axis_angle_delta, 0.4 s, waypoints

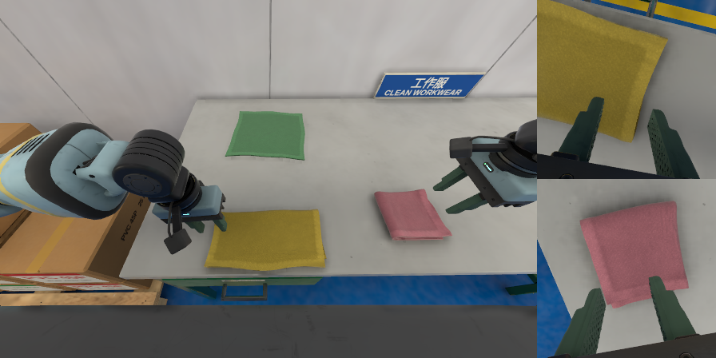R 407 -378 940, 8 0 -100, 100 1 8, 43. L 371 129 875, 0 -14 -99, -2 99 -14, 43. Base. Head 0 52. Camera 202 0 1265, 62 0 -79, 0 -100 0

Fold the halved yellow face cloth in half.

right position: 0.0 0.0 0.0
left position: -0.1 -0.3 -5.8; rotation: -0.99 0.07 -0.09 0.5
